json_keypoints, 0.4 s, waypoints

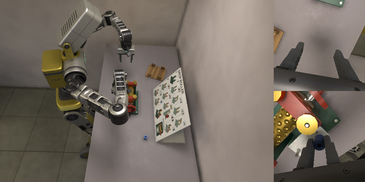R 291 -170 140, 0 0 -100, -70 -71 0, 21. L 380 52 232, 0 0 -100, -97 24 0, 62. Base. Camera 167 -875 1166, 19 56 -80, 97 -24 6
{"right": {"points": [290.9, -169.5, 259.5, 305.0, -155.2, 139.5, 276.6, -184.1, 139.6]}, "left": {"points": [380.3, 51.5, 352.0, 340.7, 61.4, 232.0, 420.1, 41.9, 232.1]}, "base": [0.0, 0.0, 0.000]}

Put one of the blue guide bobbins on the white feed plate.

{"right": {"points": [292.3, -169.5, 251.2, 299.2, -162.6, 131.2, 285.2, -176.9, 131.2]}, "base": [0.0, 0.1, 0.000]}
